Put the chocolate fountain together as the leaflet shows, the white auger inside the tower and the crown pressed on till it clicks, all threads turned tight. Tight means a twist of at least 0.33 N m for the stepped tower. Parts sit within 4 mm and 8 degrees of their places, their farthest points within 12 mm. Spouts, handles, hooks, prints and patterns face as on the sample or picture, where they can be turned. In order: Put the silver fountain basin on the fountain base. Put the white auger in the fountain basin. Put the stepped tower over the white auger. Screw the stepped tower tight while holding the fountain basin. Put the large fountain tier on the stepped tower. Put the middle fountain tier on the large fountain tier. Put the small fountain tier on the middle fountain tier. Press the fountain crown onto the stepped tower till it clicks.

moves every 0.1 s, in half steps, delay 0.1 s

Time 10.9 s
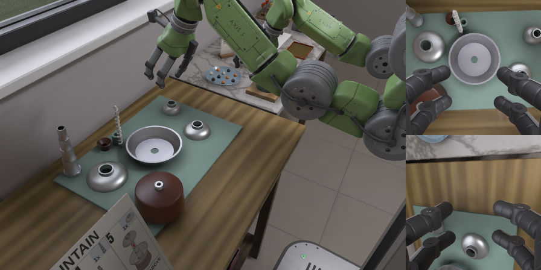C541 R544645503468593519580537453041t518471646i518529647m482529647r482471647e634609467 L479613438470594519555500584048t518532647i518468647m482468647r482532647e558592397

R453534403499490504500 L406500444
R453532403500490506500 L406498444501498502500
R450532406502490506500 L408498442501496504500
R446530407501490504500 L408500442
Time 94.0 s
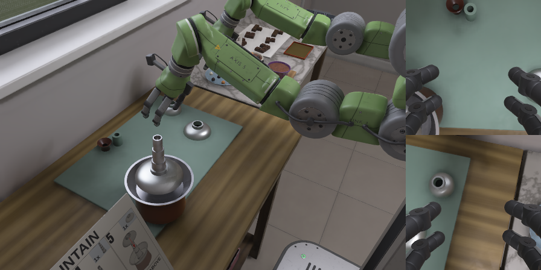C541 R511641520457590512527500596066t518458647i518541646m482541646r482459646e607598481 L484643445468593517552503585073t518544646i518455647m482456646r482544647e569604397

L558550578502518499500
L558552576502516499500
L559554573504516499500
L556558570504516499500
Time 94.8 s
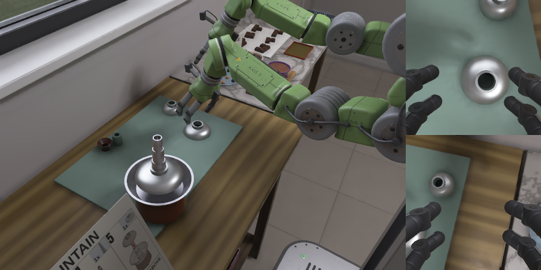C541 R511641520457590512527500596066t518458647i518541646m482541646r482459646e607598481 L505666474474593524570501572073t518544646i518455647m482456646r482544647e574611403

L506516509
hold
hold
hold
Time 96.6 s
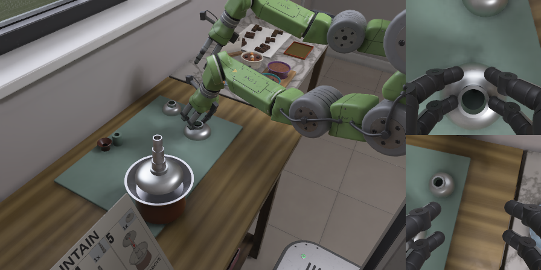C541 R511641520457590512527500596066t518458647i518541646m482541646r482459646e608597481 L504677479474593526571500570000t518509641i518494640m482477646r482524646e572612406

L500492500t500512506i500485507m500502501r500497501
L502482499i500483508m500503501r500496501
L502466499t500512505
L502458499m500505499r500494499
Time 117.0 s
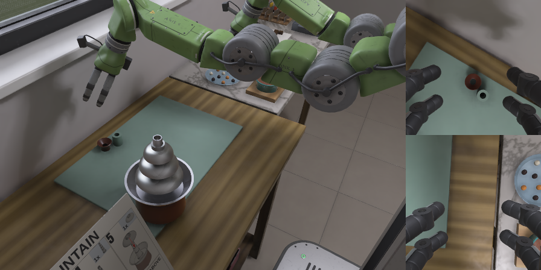C541 R531633517468594515542500591060t518462647i518538646m482538646r482462646e618597476 L436634451455590500501500600069t518543646i518458647m482457646r482543647e532582414

R502512499e496498501 L502510499e497520503
R502524499e497526503 L504524499e497534503
R504538499e495546503 L506538498e497542503
R504548499e495556503 L504546499e497546503
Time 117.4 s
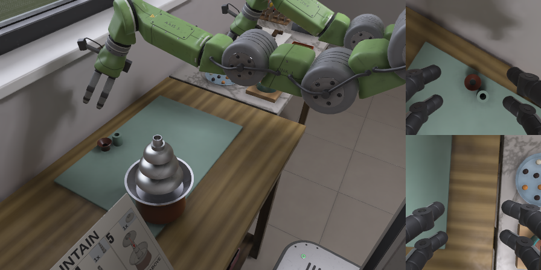C541 R531637517468594515542500591060t518462647i518538646m482538646r482462646e619602476 L436638451455589501501500600069t518543646i518458647m482457646r482543647e532588414

R502556499e497556503 L502554499e497554503
R502564499e497560503 L502564499e496556501
R502560499e499556502 L504560499e496550501
R502550499e497548503 L504550499e498544501
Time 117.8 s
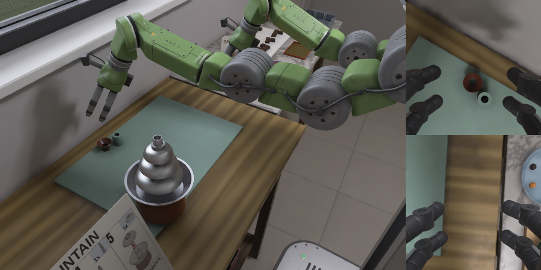C541 R531649517468594515542500591060t518462647i518538646m482538646r482462646e619613476 L436650452455590500501500600069t518543646i518458647m482457646r482543647e532600414

R504542499e497544503 L504540499e496542501
R504540499e497542503 L504538499e496542501
R504542499e497544503 L504540499e496540501
R502540499e495542503 L504540499e496538501
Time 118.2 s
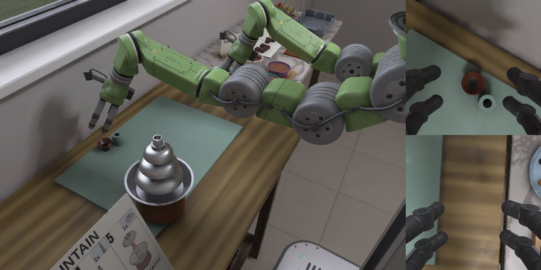C541 R531658517468594515542500591060t518462647i518538646m482538646r482462646e619623476 L436659452455589501501500600069t518543646i518458647m482457646r482543647e532609414

R502540499e497540503 L504540499e496538501
R502538499e497538503 L502538499e496538501
R502540499e497540503 L501538498e496538501
R502534499e495538503 L503532497e496536501
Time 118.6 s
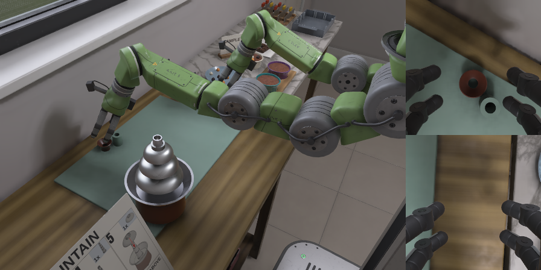C541 R531667517468594515542500591060t518462647i518538646m482538646r482462646e619631476 L436668452455589501501500600069t518543646i518458647m482457646r482543647e532617414

R504522499e495530503 L504522499e497528503
hold
hold
R502498499
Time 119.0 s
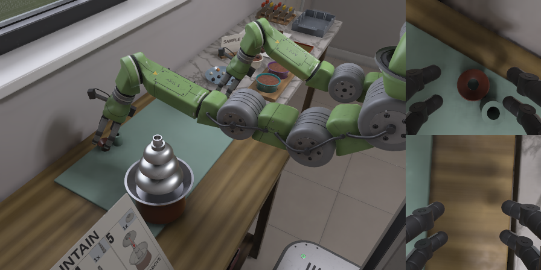C541 R531671517468594515542500591060t518462647i518538646m482538646r482462646e619635476 L436672452455589501501500600069t518543646i518458647m482457646r482543647e532621414

hold
hold
L499504498500494500500t500496500i500503500m500504500r500497500
L498510499500488500500t500495500i500505500m500505500r500495500
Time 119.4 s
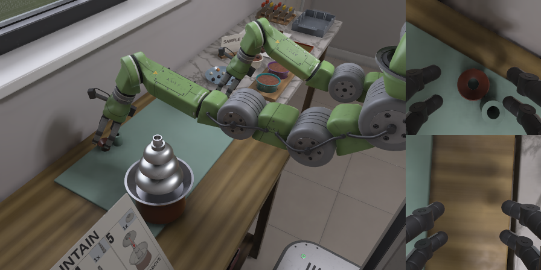C541 R531671517468594515542500591060t518462647i518538646m482538646r482462646e618635476 L436672452455589500501500600069t518543646i518458647m482457646r482543647e532621414

L496516499500482500500t500495500m500505500
L494518500500480500500t500495500i500505500m500505500r500495500
L492522500500484500500t500495500i500505500m500505500r500495500
L492524500500492500500t500495500i500505500m500505500r500495500
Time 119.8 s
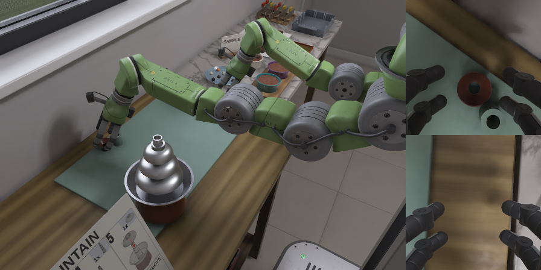C541 R531671517468594515542500591060t518462647i518538646m482538646r482462646e618635476 L434676451456590495488500599057t518536646i518463647m482463646r482537647e529617417

L491526496500496500500t500495500i500505500m500505500r500495500
L490526494t500495500i500505500m500505500r500495500
L495516497t500495500i500505500m500505500r500495500
L499504498t500495500i500505500m500505500r500495500
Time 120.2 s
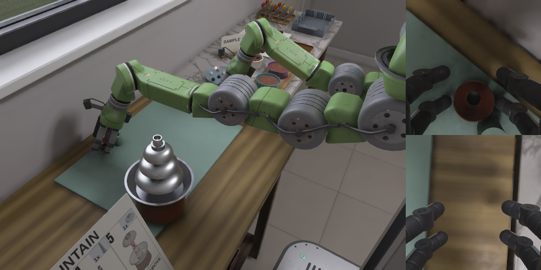C541 R531671517468594515542500591060t518462647i518538646m482538646r482462646e618635476 L431682451457590493485500599045t518530646i518469647m482469647r482531647e526613418

Lt500495500i500506500m500505500r500495500
L505500497t500495500i500506500m500505500r500495500
Lt500495500i500506500m500505500r500495500
Lt500495500i500506500m500505500r500495500
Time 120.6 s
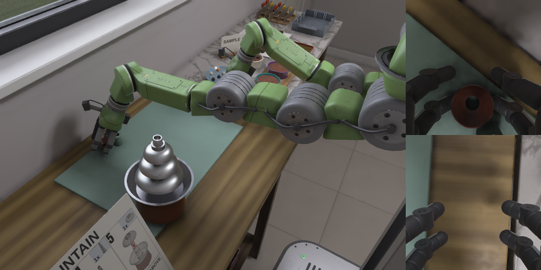C541 R531671517468594515542500591060t518462647i518538646m482538646r482462646e618635476 L431682451456590494486500599032t518523646i518475647m482475646r482526647e525612418

Lt500495500i500506500m500505500r500495500
Lt500495500i500506500m500505500r500495500
Lt500495500i500506500m500505500r500495500
Lt500495500i500506500m500501500r500499500
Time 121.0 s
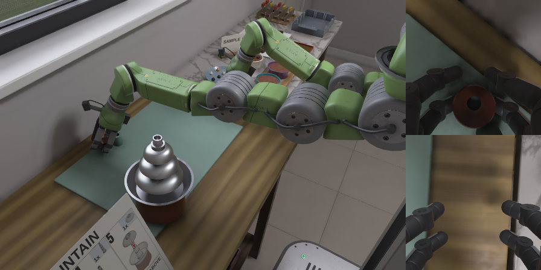C541 R531671517468594515542500591060t518462647i518538646m482538646r482462646e618635476 L431682451456590494486500599018t518517646i518482647m482480647r482523647e525612418

Lt500496500i500506500m500499500
Lt500496500i500506499
Lt500496501i500506500
Lt500496500i500505500
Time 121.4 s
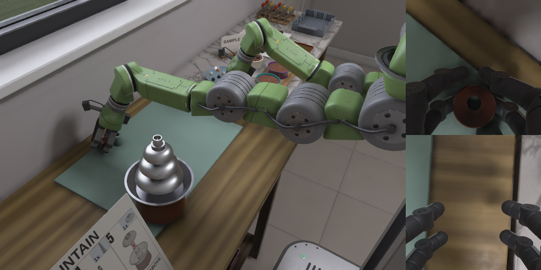C541 R531671517468594515542500591060t518462647i518538646m482538646r482462646e618635476 L431682451456590494486500599006t518511646i518489647m482479647r482523647e525612418

Lt500495500i500505500
L505498497t500498499i500502499m500502499r500498499
L505486497t500492496i500512494m500514495r500485495
L505472497t500481489i500527483m500530486r500470487
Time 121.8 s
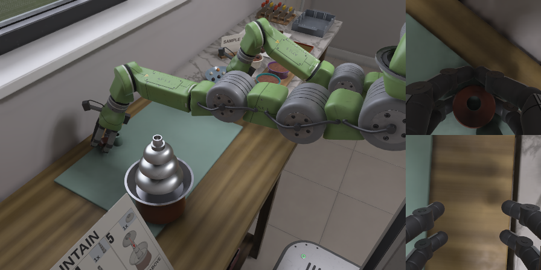C541 R531671517468594515542500591060t518462647i518538646m482538646r482462646e618635476 L431682451457590493486500599000t518507646i518493647m482480646r482522646e526612418

L506462498t500478487i500531479m500534482r500465483
L506464498t500486492i500521487m500525489r500475490
L506476498t500494496i500511494m500515495r500485495
Lt500501499i500501499m500505499r500495499
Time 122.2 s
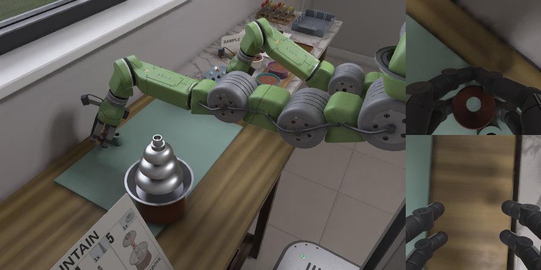C541 R531671517468594515542500591060t518462647i518538646m482538646r482462646e618635476 L431675451456590494486500599000t518506645i518495645m482481646r482520646e526612418

Lt500501500i500499500m500504499r500496499
Lt500501500
hold
Lt500494497i500509496m500513496r500487496
Lt500482490i500525484m500530486r500470486
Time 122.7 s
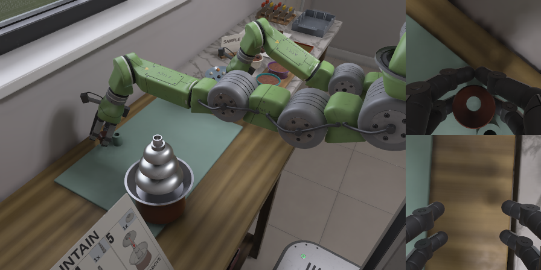C541 R531671517468594515542500591060t518462647i518538646m482538646r482462646e618635476 L431675451456590493486500599000t518508645i518495645m482481646r482521646e526612418

L508498498t500472481i500537470m500544472r500456473
Lt500478486i500531477m500538478r500462479
Lt500485490i500522485m500530485r500470486
L504496499t500492495i500513492m500521491r500479492
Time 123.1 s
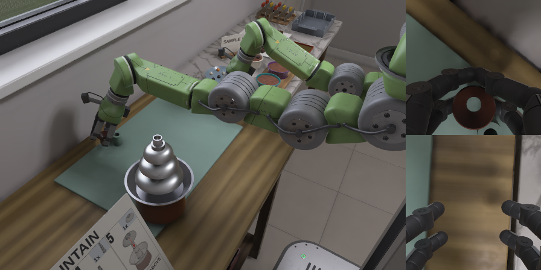C541 R531671517468594515542500591060t518462647i518538646m482538646r482462646e618635476 L431675451456590493486500599000t518506643i518496643m482482646r482520646e527612418

Lt500499499i500503498m500511497r500489497
Lt500504501i500496502m500504499r500496499
Lm500504499r500496499
hold
Lt500491496i500512493m500518493r500482493
Lt500478488i500529480m500535481r500465482
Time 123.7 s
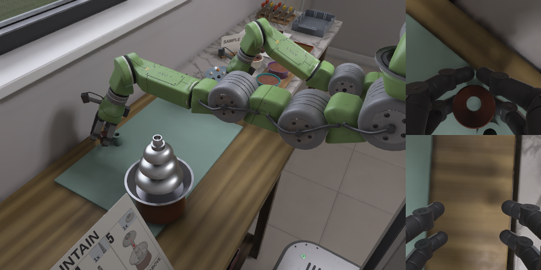C541 R531671517468594515542500591060t518462647i518538646m482538646r482462646e618635476 L431675451456590493486500599001t518510644i518493645m482480647r482521646e527612418

Lt500472481i500537469m500545470r500454471
R502492499 L506490498t500479487i500529479m500538478r500461479
R502480499e497482503 L506478498t500486492i500521487m500530486r500470486e500484500
R502466499e497466503 L504466499t500493496i500512494m500521492r500479492e498468501
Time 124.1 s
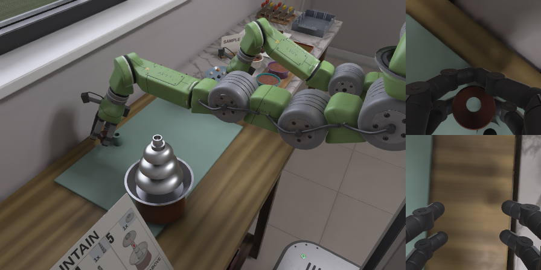C541 R531670517468594515542500591060t518462647i518538646m482538646r482462646e618634476 L431674451456590493486500599000t518506643i518496643m482482646r482520646e527611418

R504454499e497456503 L503452497t500500499i500503499m500512497r500489497e498456501
R504446499e495454503 L505444497t500505502i500495503m500504499r500497500e498452501
R504448499e495454503 L506446498t500505501e498450501
R502452499e495454503 L506452498t500503501e498452501
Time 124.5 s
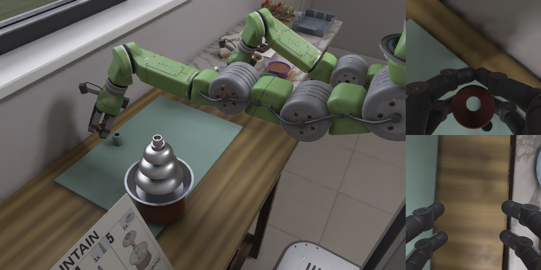C541 R531660517468594515542500591060t518462647i518538646m482538646r482462646e618624476 L431664451456590493486500599000t518510644i518494644m482480647r482521647e527602418

R502456499e497454503 L506456498t500491496i500512493m500518493r500481493e498452501
R502454499e497454503 L504454499t500478489i500530480m500535482r500465482e498450501
R504456499e497456503 L504454499t500471481i500538469m500545470r500454470e498452501
R504456499e497458503 L503454497t500477485i500531476m500541474r500459475e498454501
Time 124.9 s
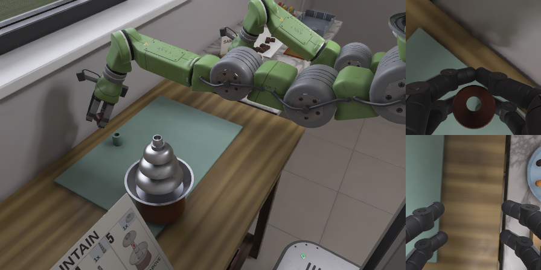C541 R531651517468594515542500591060t518462647i518538646m482538646r482462646e618615476 L431655451456590493486500599000t518506643i518496643m482482646r482520646e527593418

R502458499e497458503 L505454497t500484490i500524484m500534482r500467483e498454501
R502456499e495456503 L506454498t500491495i500515491m500525489r500475490e498452501
R502456499e497456503 L506456498t500498499i500506497m500515495r500485495e498454501
R504456499e497456503 L506458498t500505502i500496502m500505499r500495499e498454501
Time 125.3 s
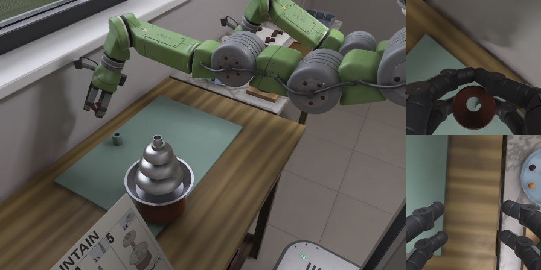C541 R531642517468594515542500591060t518462647i518538646m482538646r482462646e618606476 L431646451456590494486500599000t518506642i518496643m482482646r482520646e527584418

R504458499e497456503 L506456498t500505502i500495503m500504499r500496499e498452501
R502458499e497456503 L504458499t500504501e498452501
R502468499e497462503 L503466497t500492496i500511494m500518493r500482493e496458501
R502480499e497476503 L505480497t500478488i500529480m500535481r500465482e498470501
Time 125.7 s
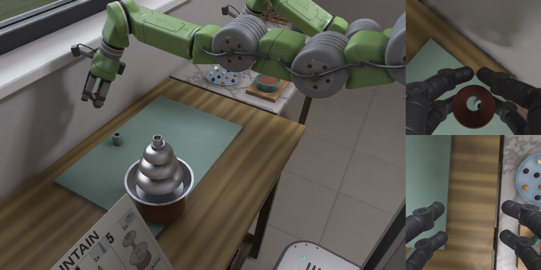C541 R531634517468594515542500591060t518462647i518538646m482538646r482462646e618597476 L431638451456590494486500599003t518511644i518492645m482480647r482521646e527576418

Lt500471482i500538469m500545470r500454471
Lt500479487i500529479m500539477r500461478
L504496499t500486492i500521487m500531485r500469486
Lt500493496i500513493m500522491r500478491
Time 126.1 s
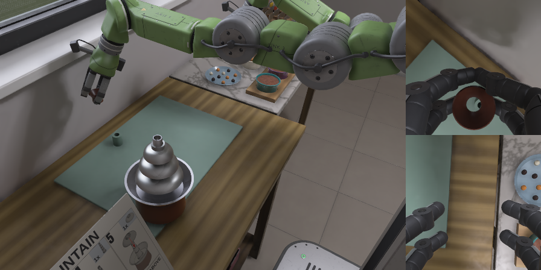C541 R531633517468594515542500591060t518462647i518538646m482538646r482462646e618597476 L431637451456590493486500599000t518506642i518496642m482482646r482520646e527574418

Lt500500499i500503499m500513496r500488496
Lt500506502i500494503m500504499r500496499
Lr500496499
hold
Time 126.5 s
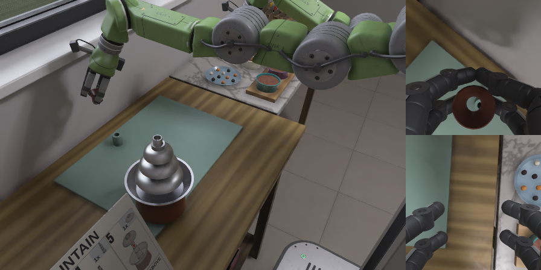C541 R531632517468594515542500591060t518462647i518538646m482538646r482462646e618596476 L431637451456590493486500599001t518510644i518494644m482481646r482521646e527574418

Lt500491496i500512494m500518493r500482494
Lt500477488i500530480m500535482r500465483
Lt500471481i500538469m500545470r500454471
Lt500478486i500531477m500540476r500459476
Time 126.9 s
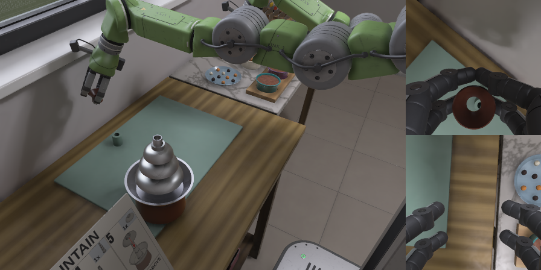C541 R531632517468594515542500591060t518462647i518538646m482538646r482462646e618596476 L431637451456590493486500599000t518506642i518496642m482482646r482520646e527574418

Lt500485491i500523485m500532483r500467484
Lt500492495i500514492m500524490r500476490
Lt500499499i500505498m500514495r500486495
Lt500505502i500495503m500504499r500496499
Lt500505502i500494503m500504499r500496499
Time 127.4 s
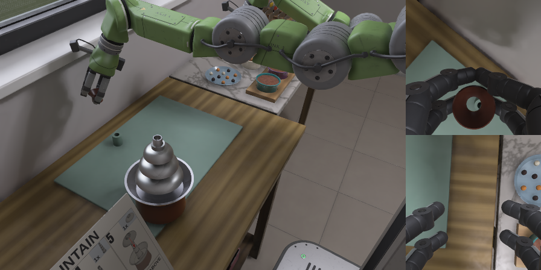C541 R531632517468594515542500591060t518462647i518538646m482538646r482462646e618596476 L431637451456590493486500599000t518509643i518495643m482481646r482521646e527574418

L517492485500504500500
L531482469500508500500t500492496i500512494m500518493r500482493
L550474447500512500500t500478488i500530480m500535481r500465482
L562464432500514500500t500471481i500538469m500545470r500454471
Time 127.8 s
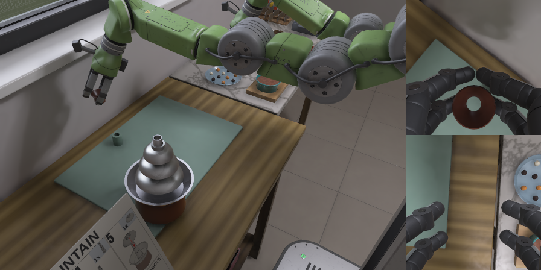C541 R531632517468594515542500591060t518462647i518538646m482538646r482462646e618596476 L436634446456590496490500600000t518507642i518497643m482482646r482520646e533582412

L572462421500516500500t500478487i500530478m500540477r500460478
L574460420499516498500t500485492i500522486m500532484r500468485
L574462420499516498500t500492496i500513493m500523491r500477491e554538448
L572462423499516498500t500499499i500504498m500514496r500487496e553530451
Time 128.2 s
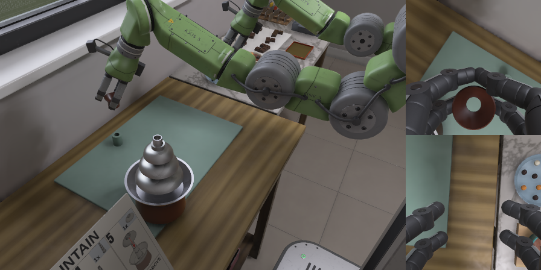C541 R531632517468594515542500591060t518462647i518538646m482538646r482462646e618597476 L451626430455589501502500600000t518506642i518496643m482482646r482520646e547593400

L571464423499516498500t500506502i500494503m500504499r500497499e554522453
L570464421499516498500e550514456
L573470418497516497500r500496499e552516455
L575472418497518497500t500491496i500512494m500518493r500481494
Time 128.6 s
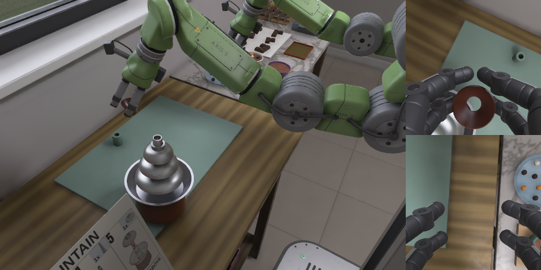C541 R531632517468594515542500591060t518462647i518538646m482538646r482462646e618596476 L465619414456590506513500599005t518512644i518491645m482481646r482522646e559598390

L572480423499518498500t500478488i500530480m500535482r500465483
Re498498501 L568492428499516498500t500471481i500538469m500545470r500454471e546522465
L550508445499514498500t500478487i500530478m500540476r500460477
L531522467499510496500t500486492i500522486m500532484r500468485
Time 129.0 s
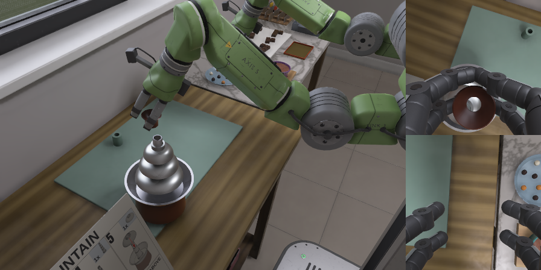C541 R531632517468594515542500591060t518462647i518538646m482538646r482462646e618596476 L478617400457590511525500597000t518506642i518496642m482482646r482520646e569602383

L515520486499506498500t500492496i500513493m500523491r500477491
L507510494t500499500i500504499m500513496r500486496
Lt500506502i500494503m500504499r500496499
Lr500496499
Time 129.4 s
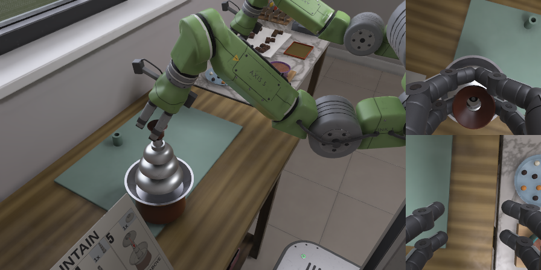C541 R531632517468594515542500591060t518462647i518538646m482538646r482462646e618596476 L479620398458590512527500596000t518508643i518495644m482481647r482521646e571604382

hold
Lt500490496i500514493m500520492r500480493
Lt500477487i500531479m500536480r500463481
Lt500471482i500538469m500545470r500454471
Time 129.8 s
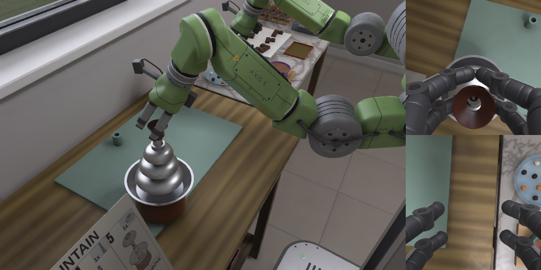C541 R531632517468594515542500591060t518462647i518538646m482538646r482462646e618596476 L479620398458590512527500596000t518507642i518496643m482482646r482520646e571604382

Lt500479487i500529478m500539477r500461477
Lt500486492i500521487m500531485r500469485
Lt500493496i500513493m500522491r500478491
Lt500500499i500503499m500512496r500488496
Lt500506502i500495503m500504499r500497499
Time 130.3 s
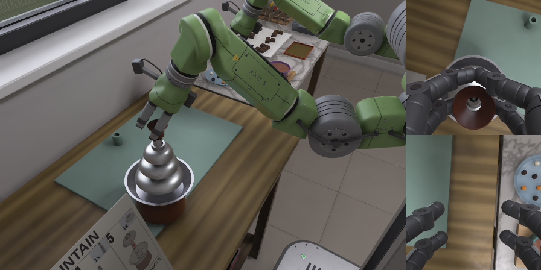C541 R531632517468594515542500591060t518462647i518538646m482538646r482462646e618596476 L479620398458590512527500596000t518507642i518496643m482481646r482520646e571604382

Li500494503r500496499
Li500496502
Lt500491496i500512493m500518493r500481493
Lt500478488i500530480m500535482r500465482
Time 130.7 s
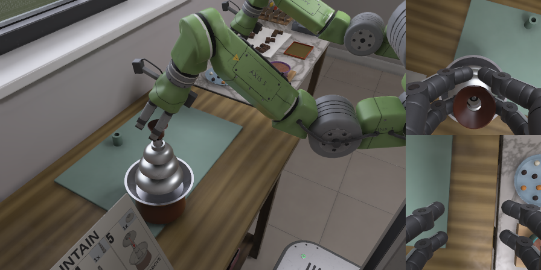C541 R531632517468594515542500591060t518462647i518538646m482538646r482462646e618596476 L479620398458590512527500596004t518512644i518491645m482481646r482522646e571604382

Lt500471482i500538470m500545471r500454471
Lt500478487i500530478m500540476r500460477
Lt500485492i500522486m500531484r500468485
Lt500492496i500513493m500523491r500477491
Lt500499499i500504499m500513496r500486496
